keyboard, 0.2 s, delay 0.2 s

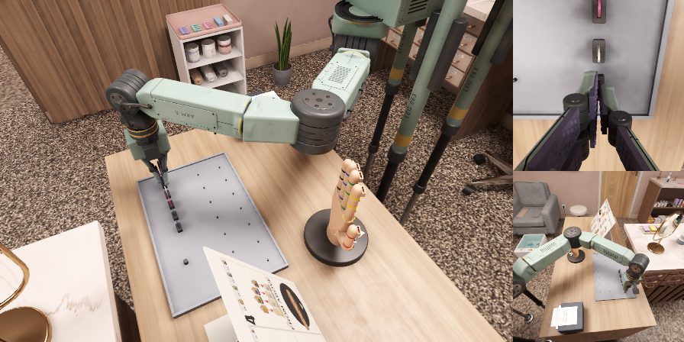R -260 612 550, 0 100 -1, -91 0 -42, 1. Base. Camera 658, -3 74 67, 100 3 0

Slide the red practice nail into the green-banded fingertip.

> d1 r14 x1
